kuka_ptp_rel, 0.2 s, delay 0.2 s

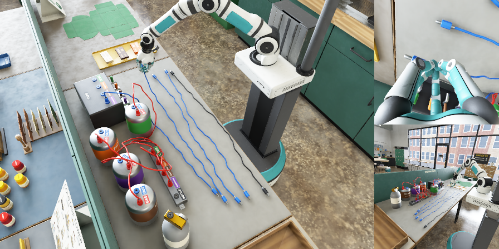R joints 40 52 80 0 36 -100, 584 -439 112, 16 -13 -98, 51 86 -3, 8, tips 0 -12 146, 5 -2 142, 9 8 146, -9 9 147, -13 -3 145. Torso joints 747. Base. Camera 1008 910 1285, -30 -56 -78, -88 47 0

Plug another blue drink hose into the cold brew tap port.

PTP_REL {A1 -1.45, A2 -4.91, A3 6.08, A4 -0.04, A5 -8.75, A6 10.18}
GRIP(0.0)
SET_index({index_x 0.3, index_y 0.0, index_z 0.9})
SET_middle({middle_x 0.9, middle_y 1.3, middle_z 0.4})
SET_ring({ring_x -0.2, ring_y 1.7, ring_z 0.8})
SET_little({little_x -1.0, little_y -0.2, little_z 0.3})
